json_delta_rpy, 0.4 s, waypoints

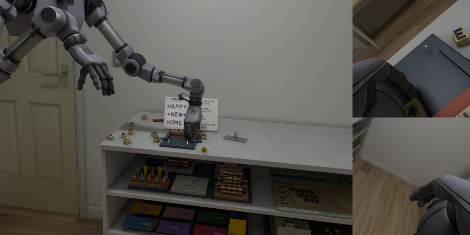R 430 -247 345, 0 0 -100, 100 0 0, 96, tips 15 -12 123, 26 105 124, 5 106 125, -16 106 122, -40 102 103. L 498 383 35, -4 21 -98, -19 96 21, 28, tips 15 -25 124, 22 -68 125, 5 -68 125, -12 -43 55, -28 -41 51. Base. Camera 1122 -1139 558, -40 88 -26, 90 42 4

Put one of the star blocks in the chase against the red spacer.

{"right": {"position": {"x": 0.1, "y": 0.1, "z": 0.1}}, "left": {"position": {"x": 0.8, "y": 1.1, "z": -1.4}, "rotation": {"roll": 0.1, "pitch": -0.1, "yaw": 0.0}, "grip": 0.13, "thumb": {"thumb_x": 0.4, "thumb_y": -3.5, "thumb_z": -0.6}, "index": {"index_x": 0.0, "index_y": 2.0, "index_z": -0.5}, "middle": {"middle_x": 0.0, "middle_y": 2.0, "middle_z": -0.5}, "ring": {"ring_x": 0.2, "ring_y": 0.8, "ring_z": 0.8}, "little": {"little_x": 0.3, "little_y": 0.4, "little_z": 0.0}}}
